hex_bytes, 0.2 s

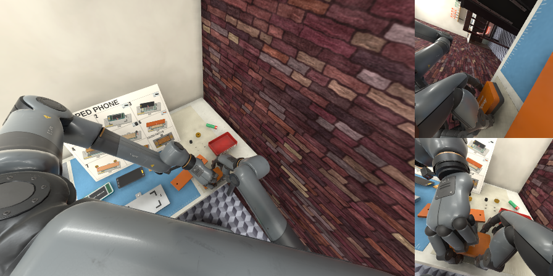R 49 662 261, -29 94 -17, -40 5 91, 29, tips 13 14 123, 26 74 125, 6 44 67, -13 41 59. L 15 667 240, 45 85 29, -63 6 78, 28, tips 17 -19 123, 27 -83 125, 6 -43 74, -13 -40 66. Base. Head 12 56. Camera 1507, 0 83 56, 100 0 0

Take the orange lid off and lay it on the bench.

800800800800800800DB380E8037FA8008008008008007EE800800800800800800800800800E4382071A79E7EC8E47A58008007EF8008007F3800800800800800
